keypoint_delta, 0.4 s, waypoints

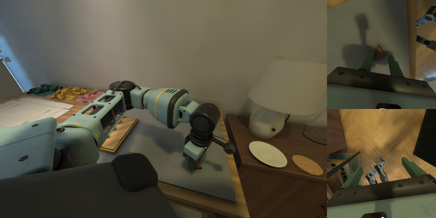R 364 300 -325, 1 100 0, 0 0 -100, 110. L 117 407 269, 0 100 0, -69 0 -73, 41. Base. Head 55 32. Camera 448, 0 53 85, 100 0 0

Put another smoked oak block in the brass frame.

R500500500 L500508500500500501500499501 B500500500 E499500
